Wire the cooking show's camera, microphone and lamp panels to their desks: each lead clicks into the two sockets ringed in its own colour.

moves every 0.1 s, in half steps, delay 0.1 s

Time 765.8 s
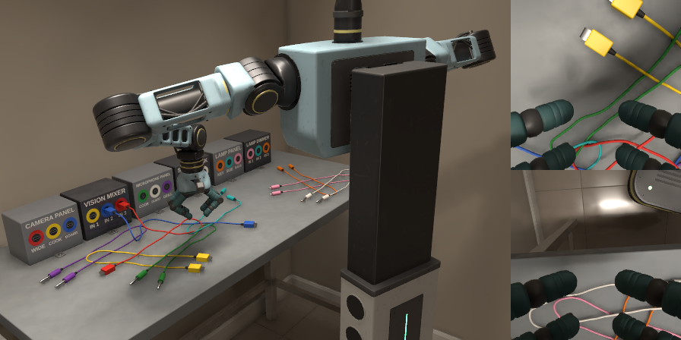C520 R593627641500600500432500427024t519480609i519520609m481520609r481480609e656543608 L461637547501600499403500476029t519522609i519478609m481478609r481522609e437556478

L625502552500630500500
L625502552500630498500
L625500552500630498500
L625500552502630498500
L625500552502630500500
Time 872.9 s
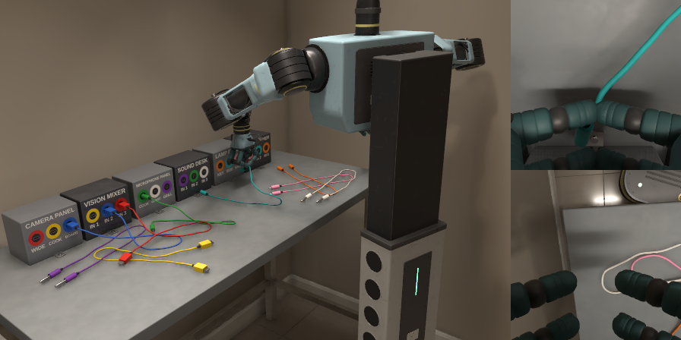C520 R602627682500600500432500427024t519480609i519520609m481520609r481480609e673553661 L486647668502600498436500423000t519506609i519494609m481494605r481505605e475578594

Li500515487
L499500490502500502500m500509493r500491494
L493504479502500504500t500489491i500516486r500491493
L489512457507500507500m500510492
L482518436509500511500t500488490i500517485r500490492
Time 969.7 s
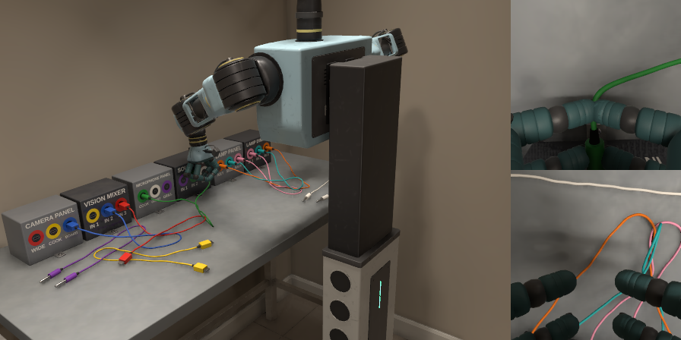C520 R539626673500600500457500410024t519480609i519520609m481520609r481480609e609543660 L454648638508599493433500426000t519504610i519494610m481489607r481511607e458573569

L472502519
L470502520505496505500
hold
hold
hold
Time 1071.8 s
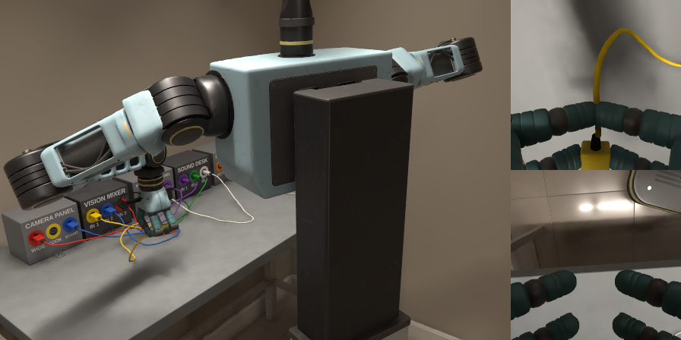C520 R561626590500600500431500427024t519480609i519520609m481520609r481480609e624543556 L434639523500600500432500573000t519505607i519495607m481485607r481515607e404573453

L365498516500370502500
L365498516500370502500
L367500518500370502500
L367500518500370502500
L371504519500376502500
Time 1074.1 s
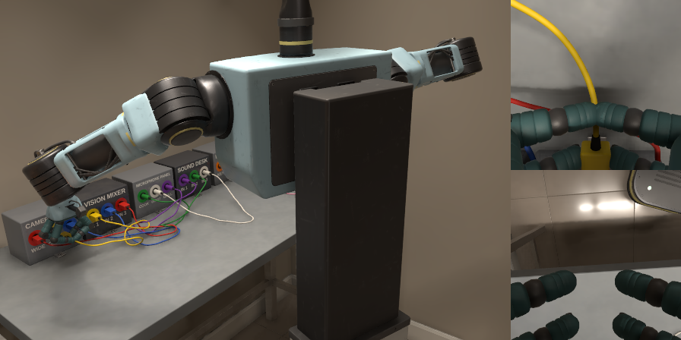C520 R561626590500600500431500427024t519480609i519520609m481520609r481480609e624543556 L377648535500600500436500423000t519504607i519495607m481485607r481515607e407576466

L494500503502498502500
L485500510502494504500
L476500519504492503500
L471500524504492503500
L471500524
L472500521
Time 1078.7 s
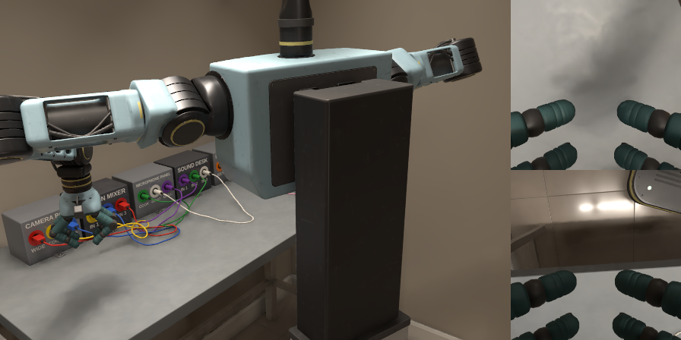C520 R561626590500600500431500427024t519480609i519520609m481520609r481480609e624543556 L405626491500600500404500471027t519521609i519479609m481479609r481522609e408543420

hold
hold
hold
hold
hold
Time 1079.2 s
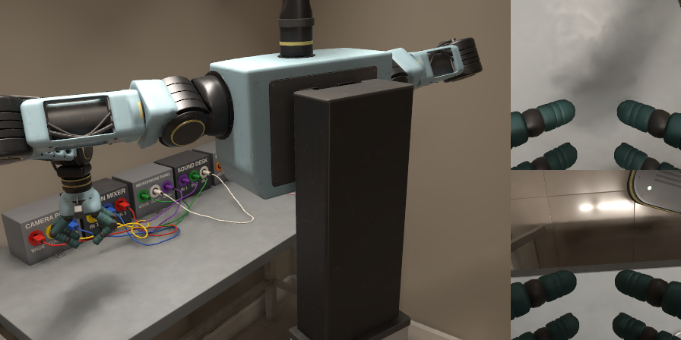C520 R561626590500600500431500427024t519480609i519520609m481520609r481480609e624543556 L405626491500600500404500471027t519521609i519479609m481479609r481522609e408543420

done
